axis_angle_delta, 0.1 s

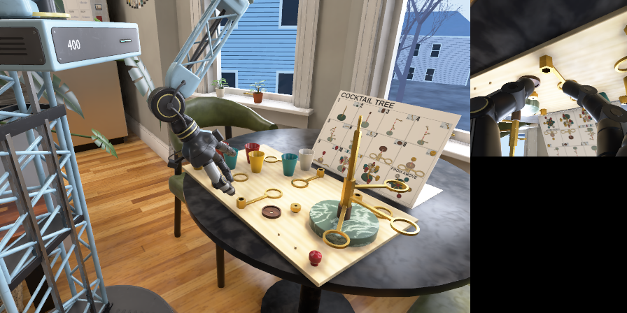R 418 181 97, 52 16 -84, -18 98 7, 37, tips 0 -31 176, 30 125 157, 0 29 178, -30 125 157. Base. Camera 531 -562 513, -11 91 -41, 99 12 -1

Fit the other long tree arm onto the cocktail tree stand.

position: 0.2 0.0 -0.2; gripper: 3.7; thumb: 0.0 0.0 0.0; middle: 0.0 0.0 0.0; ring: 0.0 0.0 0.0
base: 0.0 0.0 0.0
